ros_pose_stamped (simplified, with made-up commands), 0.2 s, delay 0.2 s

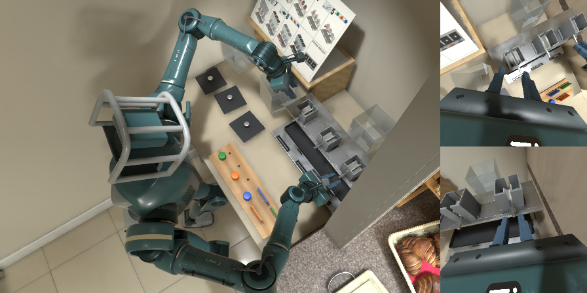R 611 12 188, 76 43 -49, 50 -87 0, 20. L 488 297 324, 47 -8 -88, -18 -98 -1, 36. Base. Camera 342 -406 1392, -9 42 -90, 99 -1 -11
right_pose: {position: {x: 0.6109, y: 0.0118, z: 0.1880}, orientation: {x: -0.835, y: -0.222, z: -0.487, w: 0.131}}
right_gripper: {position: 0.0203}
left_pose: {position: {x: 0.4883, y: 0.2971, z: 0.3237}, orientation: {x: 0.966, y: -0.087, z: 0.243, w: 0.017}}
left_gripper: {position: 0.0364}
base: {forward: 0.0000, left: 0.0000, turn_left: 0.000}

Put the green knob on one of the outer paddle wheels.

right_pose: {position: {x: 0.5420, y: -0.0327, z: 0.2312}, orientation: {x: -0.868, y: -0.235, z: -0.422, w: 0.114}}
left_pose: {position: {x: 0.4207, y: 0.2680, z: 0.2635}, orientation: {x: 0.989, y: -0.088, z: 0.117, w: 0.010}}
left_gripper: {position: 0.0474}
base: {forward: 0.0001, left: -0.0001, turn_left: 0.000}
